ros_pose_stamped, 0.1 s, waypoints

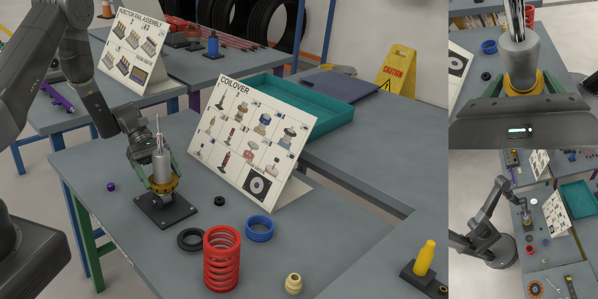R 473 -185 102, -48 -72 -50, -84 54 2, 84. Base. Camera -266 -629 724, 80 29 -52, 35 -94 2
pose: {position: {x: 0.4730, y: -0.1851, z: 0.1019}, orientation: {x: 0.418, y: -0.758, z: 0.233, w: 0.443}}
gripper: {position: 0.0843}
base: {forward: 0.0000, left: 0.0000, turn_left: 0.000}

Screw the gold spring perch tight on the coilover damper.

pose: {position: {x: 0.4739, y: -0.1862, z: 0.1029}, orientation: {x: 0.275, y: -0.820, z: 0.160, w: 0.475}}
gripper: {position: 0.0700}
base: {forward: 0.0002, left: 0.0004, turn_left: 0.001}
